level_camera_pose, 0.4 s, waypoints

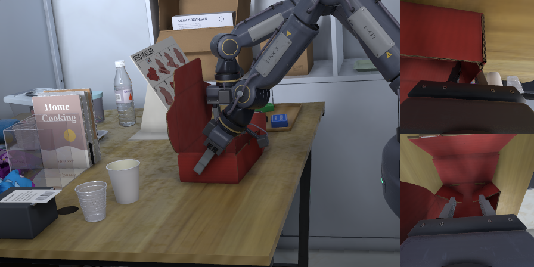R 36 469 1739, -3 100 -7, 95 0 -30, 56. L -46 504 1555, -59 78 19, -31 0 -95, 30. Base. Camera 1296, -3 26 96, 100 10 0
R509617685497600493595500470056 L488626639441578519469500405030 B500500500

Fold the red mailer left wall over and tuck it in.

R509618685498600493595500470056 L488630637438578507477490403029
